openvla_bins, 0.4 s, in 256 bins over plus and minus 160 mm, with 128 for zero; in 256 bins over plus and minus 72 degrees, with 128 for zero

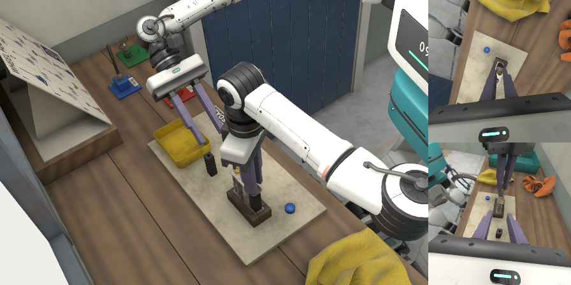R -9 -20 1004, 51 86 -3, -83 48 -29, 40. L 79 81 926, 14 67 73, -43 71 -56, 17. Camera 876, -14 -67 -73

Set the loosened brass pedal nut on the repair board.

128 128 128 128 128 128 80 128 128 128 128 128 128 0
